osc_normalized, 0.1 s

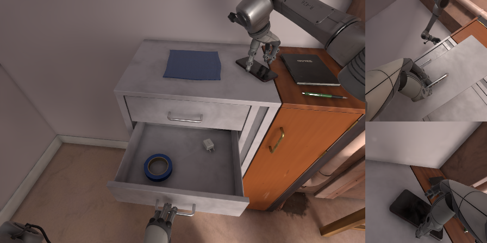R 812 -200 311, 0 -2 -100, 58 -81 2, 93, tips 10 -2 135, 26 107 136, 6 108 136, -11 43 70. L 309 68 61, 80 -10 -59, -59 6 -81, 5, tips 17 -41 134, 26 -63 135, 7 -62 135, -11 -47 60. Camera 134 9 685, 67 8 -74, 12 -99 0

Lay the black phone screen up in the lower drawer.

[0.003, -0.001, -0.013, 0.000, 0.000, 0.000, -0.82, 0.000, 0.000, 0.000, 0.000, 0.000, 0.000, 0.000, 0.000, 0.000, 0.000, 0.000, 0.000, 0.000, 0.000, 0.000, 0.000, 0.000, 0.000, 1.00, 0.000, 0.000, 0.000, 0.000, 0.000, 0.000, 0.000, 0.000, 0.000, 0.000, 0.000, 0.000]
